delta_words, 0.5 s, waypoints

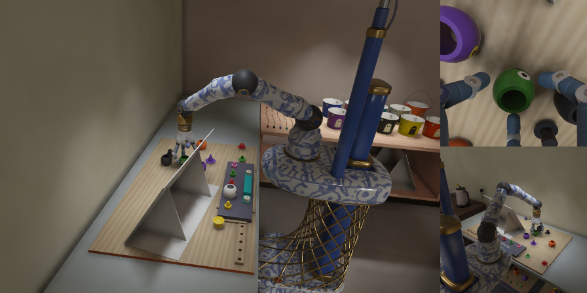R -126 735 1248, 0 100 1, -96 0 27, 63, tips 0 -40 146, 35 20 146, -34 20 146. Base. Camera 787, 3 47 88, 100 -6 0

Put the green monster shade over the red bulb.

R down 10 tipaway 0 close 1t500501500i499500500m501500500 B500500500
